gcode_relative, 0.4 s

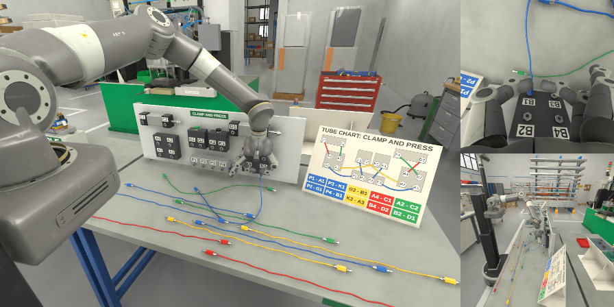R 634 -315 901, 13 0 -99, 3 100 0, 12, tips 0 -20 159, 30 105 172, 0 16 160, -30 105 172. Base. Camera -166 -378 1392, 87 19 -45, 21 -98 -2

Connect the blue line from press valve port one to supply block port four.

G91 G1 X-19.7 Y71.1 Z-0.7 A0.5 B2.3 C14.8 S14.6
M100 (index) 0.0 10.3 -8.6
M100 (ring) 0.0 12.5 -10.3
